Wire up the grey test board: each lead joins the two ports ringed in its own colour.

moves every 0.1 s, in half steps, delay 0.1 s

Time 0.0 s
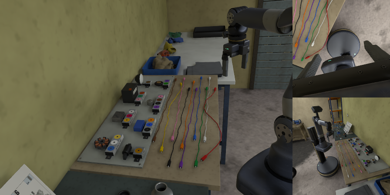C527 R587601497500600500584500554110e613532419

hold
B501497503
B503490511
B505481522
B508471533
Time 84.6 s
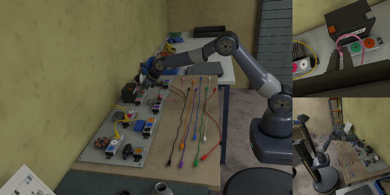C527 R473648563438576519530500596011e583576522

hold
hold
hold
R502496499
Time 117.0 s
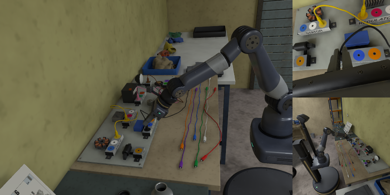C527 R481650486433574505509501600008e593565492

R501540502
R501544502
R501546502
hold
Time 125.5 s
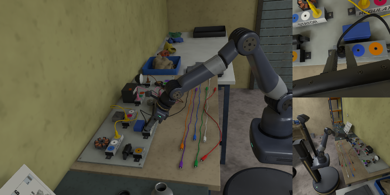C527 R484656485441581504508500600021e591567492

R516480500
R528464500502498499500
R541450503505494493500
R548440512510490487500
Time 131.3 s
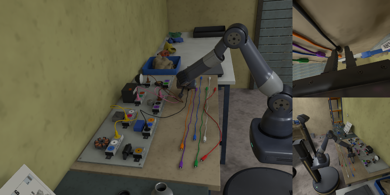C527 R549663593520564574404500527019e593569522

hold
R502500499
R503500500500500500481
hold
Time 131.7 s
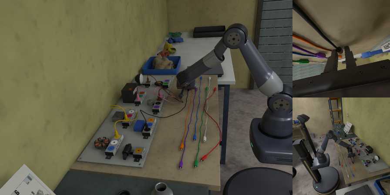C527 R549663593520564574404500526014e593569522

hold
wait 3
R498484497
R495468494497502502500
R494454492495508509500
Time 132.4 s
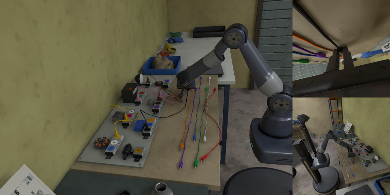C527 R549661592520564574404500527012e594568521

R491448492491514517500
R488444489488518523500
R486444486487522526500
R482448484486522527500
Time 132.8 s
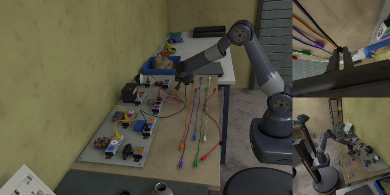C527 R546650590519572567408489538012e600563519

R479452481486522527500
R477456475484520525500
R473462470484520525500
R469470468486522527500
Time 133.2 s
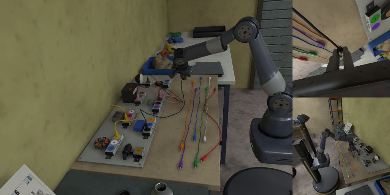C527 R541640585513582555419477554012e604561517

R468476467486522527500
R467482462484522528500
R467488462484520528500
R467490462486520527500
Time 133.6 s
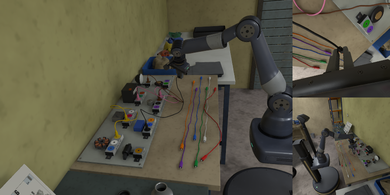C527 R534636577504590544435469569012e605560516

R467492462486522527500
R467494462486522527500
R467494462484522528500
R470494463484520528500
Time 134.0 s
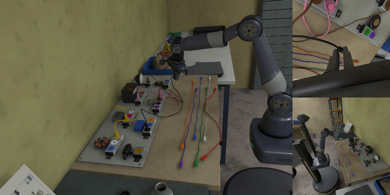C527 R526634569492594534454466582012e606560514

R471494464486520527500
R470494463484522525500
R469494461484522525500
R470494463486520527500
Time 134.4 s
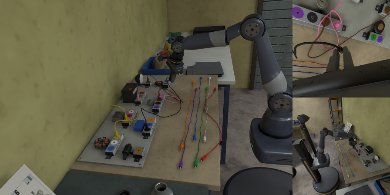C527 R519633561478594526475469592012e608558513

R471494464484520528500
R470498463484522528500
R468502464486522527500
R468508467486520527500
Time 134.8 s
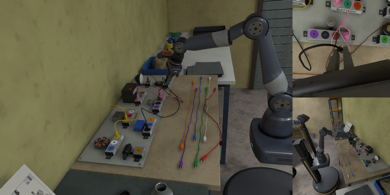C527 R513633552463590520496476597012e610557510

R469514471486520527500
R470524475484522528500
R473532478486522527500
R476540486487520526500
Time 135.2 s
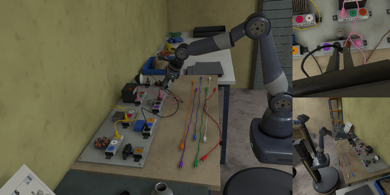C527 R505637546448583518516489598012e610557510

R481544495488516523500
R486542501491512515500
R490532503496506508500
R496518501
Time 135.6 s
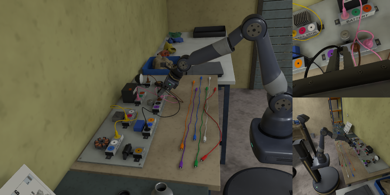C527 R501646545439577518527499596012e606559511

hold
hold
hold
R498508501498500501500
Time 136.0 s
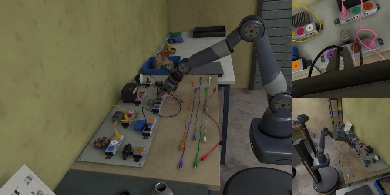C527 R501648545438577518527500596012e605559511

R497518502
R497520502500502503500
R498514501
R502512499500500500500
